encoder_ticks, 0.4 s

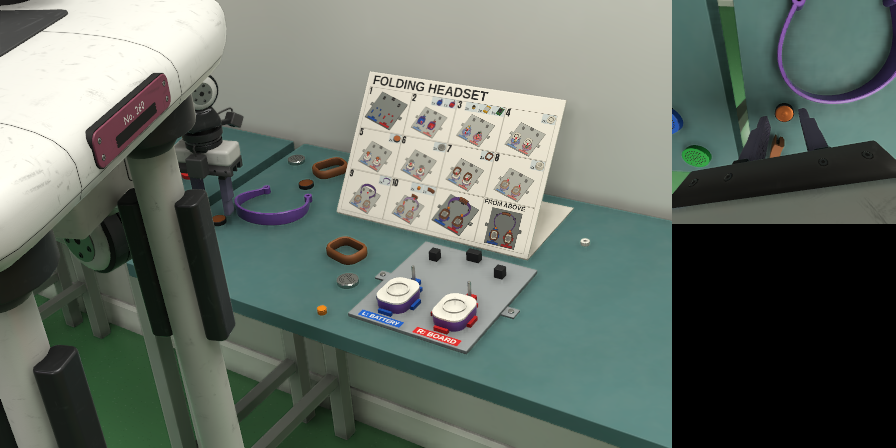R joints -67 92 93 113 89 87 139, 688 89 770, -1 0 -100, -8 -100 0, 41. Torso joints 525. Base. Camera -642 -601 1546, 82 29 -49, 27 -96 -10
1282,3096,3109,3329,3062,3036,3632,41,525,0,0,2048

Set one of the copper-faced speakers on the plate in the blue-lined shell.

1283,3095,3110,3329,3064,3034,3631,41,526,0,0,2048
